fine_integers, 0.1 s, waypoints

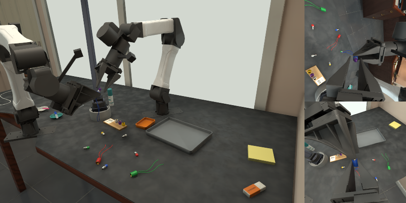R 279 9 218, -29 73 -61, 90 43 9, 13. L 272 30 236, 39 -57 -72, 3 -78 63, 27. Camera 947 42 444, -90 21 -38, 25 97 -5
27943,851,21795,-11963,-19953,-6893,1299,27179,3003,23563,24255,2122,4762,2672

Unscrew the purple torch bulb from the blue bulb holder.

28018,800,21805,-12015,-19962,-6825,314,26992,2707,23507,24240,2075,4660,833
